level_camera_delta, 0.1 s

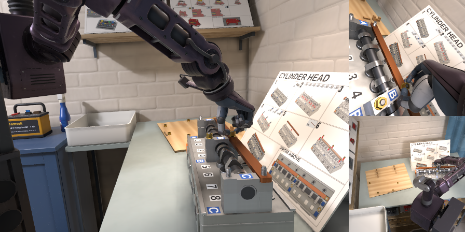R 130 163 514, 0 100 0, 87 0 50, 7, tips 16 25 90, 15 53 91, 6 38 58, -8 34 53, -18 33 47. Base. Camera 294, -1 21 98, 100 5 0

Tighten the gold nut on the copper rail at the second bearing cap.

R500500500500500500501t492500500i507499500m500500499r500500499l500500500
